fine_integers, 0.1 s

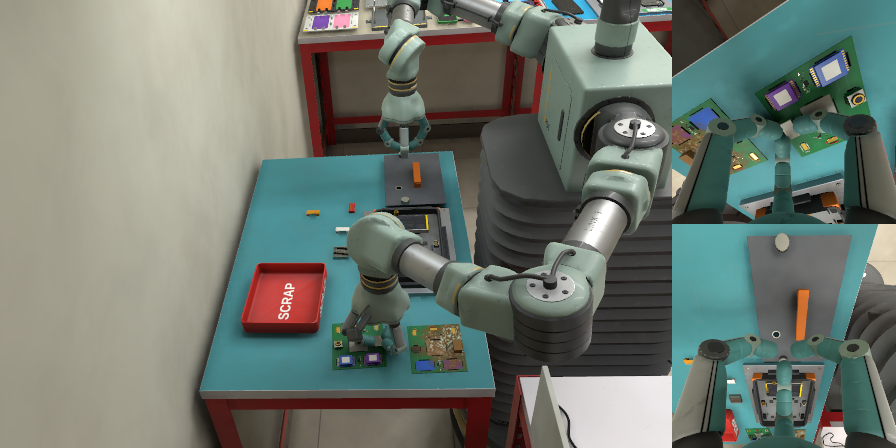R 390 -121 95, 0 0 -100, -87 49 0, 17, tips 0 -16 133, 14 9 133, -14 9 132. L 439 353 0, 0 0 -100, 100 7 0, 10, tips 0 19 131, 7 -6 131, -7 -6 131. Base. Camera 403 1055 825, 10 -78 -62, -99 -6 -9
38965,-12143,9534,15834,-27111,-8,1692,0,-1635,13287,1413,860,13273,-1411,852,13236,43884,35326,45,21355,22965,-2,984,0,1948,13148,700,-639,13079,-747,-634,13073,0,0,0

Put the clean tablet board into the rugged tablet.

38995,-12117,9526,15834,-27113,-19,1673,0,-1629,13289,1479,847,13258,-1458,897,13199,43785,35178,1571,21363,22981,-25,0,0,957,12606,-279,151,12224,112,153,12335,8,9,3
